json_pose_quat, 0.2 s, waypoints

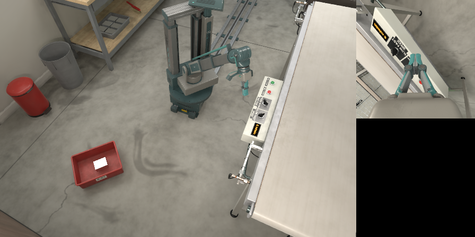R 779 -45 951, 46 -4 -89, -89 2 -46, 0. Base. Camera 1448 -735 2002, -53 21 -82, 43 90 -4
{"arm": {"position": [0.779, -0.045, 0.951], "rotation": [0.157, -0.676, 0.698, -0.179], "gripper": 0.000}, "base": [0.000, 0.000, 0.000]}

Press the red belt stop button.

{"arm": {"position": [0.797, 0.043, 0.969], "rotation": [0.164, -0.685, 0.688, -0.173]}, "base": [0.000, 0.000, 0.001]}
